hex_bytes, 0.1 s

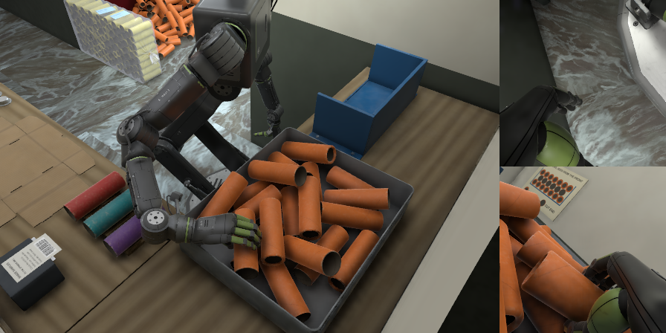R -15 802 537, 67 74 -5, 74 -67 4, 48, tips 15 14 124, 21 77 125, 4 77 125, -12 78 121, -28 79 109. L 61 1330 1495, -62 72 32, -74 -67 10, 96, tips 15 12 123, 21 -106 124, 4 -106 125, -13 -107 122, -28 -104 102. Base. Camera 1685, -1 71 70, 100 1 0

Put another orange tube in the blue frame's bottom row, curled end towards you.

8068167ED800800800A998008127F97FA7F07FA800800800800800800800800800800800800800800800000800800800800800800800800800800800800800800800800800800
